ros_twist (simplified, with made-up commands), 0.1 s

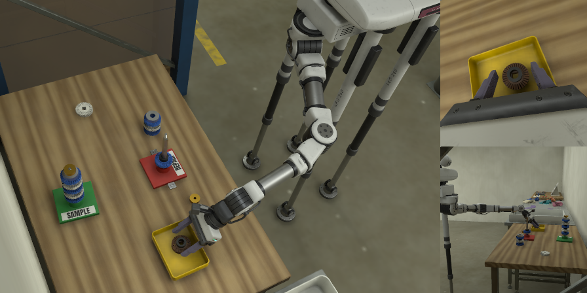R 898 390 34, 70 -9 -71, -13 -99 0, 69. Camera 1291 928 1457, -38 -45 -81, -86 49 14

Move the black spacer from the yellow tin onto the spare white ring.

twist: {linear: {x: -0.002, y: -0.005, z: 0.002}, angular: {x: 0.00, y: 0.00, z: 0.00}}
gripper: {position: 0.069}
